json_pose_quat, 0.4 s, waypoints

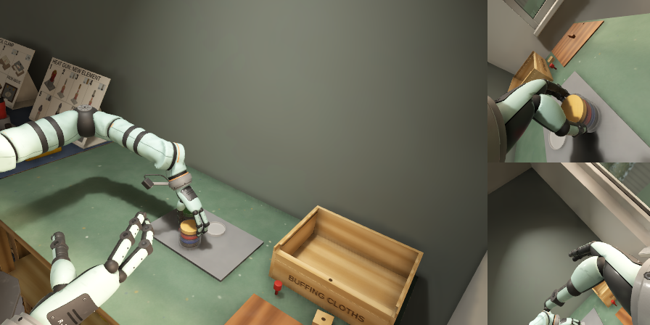R 438 -258 407, 9 98 15, 96 -12 25, 81, tips 13 -10 103, 18 89 104, 3 90 105. L 616 163 65, 0 2 -100, -62 78 1, 55, tips 13 -7 104, 17 -75 106, 3 -74 105. Base. Camera 481 -625 693, 29 84 -46, 96 -27 10
{"right": {"position": [0.438, -0.258, 0.407], "rotation": [0.436, -0.420, -0.498, -0.621], "gripper": 0.081, "thumb": [0.013, -0.010, 0.103], "index": [0.018, 0.089, 0.104], "middle": [0.003, 0.090, 0.105]}, "left": {"position": [0.616, 0.163, 0.065], "rotation": [0.001, -0.331, 0.944, 0.008], "gripper": 0.055, "thumb": [0.013, -0.007, 0.104], "index": [0.017, -0.075, 0.106], "middle": [0.003, -0.074, 0.105]}, "base": [0.000, 0.000, 0.000]}

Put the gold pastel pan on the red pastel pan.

{"right": {"position": [0.439, -0.258, 0.407]}, "left": {"position": [0.618, 0.164, 0.060], "rotation": [0.000, 0.090, 0.996, 0.004], "gripper": 0.040, "thumb": [0.013, -0.040, 0.097], "index": [0.017, -0.056, 0.105], "middle": [0.004, -0.060, 0.103]}, "base": [0.000, 0.000, 0.001]}
